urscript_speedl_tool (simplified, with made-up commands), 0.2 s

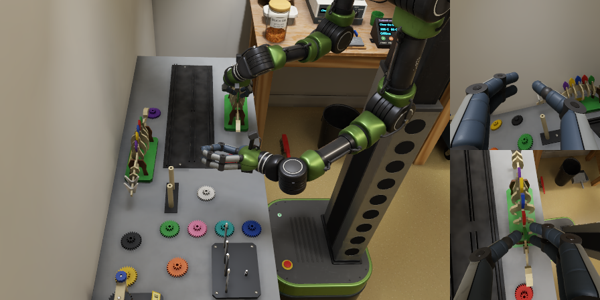R 92 929 1186, 10 88 47, 99 -10 -2, 11, tips 0 -14 145, 12 15 147, -12 14 147. L -9 818 779, -99 -12 1, -3 34 94, 22, tips 0 20 145, 12 -19 147, -12 -19 147. Base. Camera 1945, 4 72 70, 100 -5 0

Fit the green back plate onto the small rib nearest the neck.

right: speedl(in_tool([0.027, 0.005, -0.049, 0.00, 0.00, 0.00]), a=5)
right: rq_move(226)
right: set_thumb([0.000, 0.000, 0.000])
right: set_index([0.000, -0.006, -0.001])
right: set_middle([0.000, 0.000, 0.000])
left: speedl(in_tool([0.000, 0.000, 0.000, 0.00, 0.00, 0.00]), a=5)
left: rq_move(211)
left: set_thumb([0.000, 0.000, 0.000])
left: set_index([0.000, 0.000, 0.000])
left: set_middle([0.000, 0.000, 0.000])
set_base([0.000, 0.000, 0.00])
